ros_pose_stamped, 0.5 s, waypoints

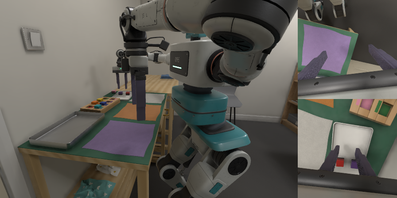R 384 -536 91, 0 0 -100, 95 -31 0, 48. L 350 175 183, 0 0 -100, 0 100 0, 128. Base. Camera 403 622 357, -19 -93 -31, -98 20 -1
right_pose: {position: {x: 0.3842, y: -0.5357, z: 0.0907}, orientation: {x: -0.808, y: -0.589, z: -0.001, w: 0.000}}
right_gripper: {position: 0.0485}
left_pose: {position: {x: 0.3497, y: 0.1748, z: 0.1827}, orientation: {x: 0.000, y: -1.000, z: 0.000, w: 0.000}}
left_gripper: {position: 0.1280}
base: {forward: 0.0000, left: 0.0000, turn_left: 0.000}

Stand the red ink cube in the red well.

right_pose: {position: {x: 0.3436, y: -0.6052, z: 0.0706}, orientation: {x: -0.792, y: -0.611, z: 0.001, w: 0.000}}
left_pose: {position: {x: 0.3497, y: 0.1749, z: 0.1826}, orientation: {x: 0.000, y: -1.000, z: 0.000, w: 0.000}}
base: {forward: -0.0001, left: 0.0000, turn_left: 0.000}
